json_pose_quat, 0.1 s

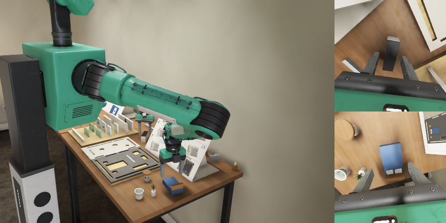R 368 -323 78, 0 1 -100, 95 -31 0, 82. L 598 157 54, -1 0 -100, -62 79 0, 52. Base. Camera -410 -1091 757, 65 68 -33, 73 -68 3
{"right": {"position": [0.368, -0.323, 0.078], "rotation": [0.004, -0.809, -0.587, -0.002], "gripper": 0.082}, "left": {"position": [0.598, 0.157, 0.054], "rotation": [0.004, 0.327, -0.945, 0.001], "gripper": 0.052}, "base": [0.000, 0.000, 0.000]}

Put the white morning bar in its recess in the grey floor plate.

{"left": {"position": [0.598, 0.156, 0.039], "rotation": [0.000, 0.327, -0.945, 0.001], "gripper": 0.042}}
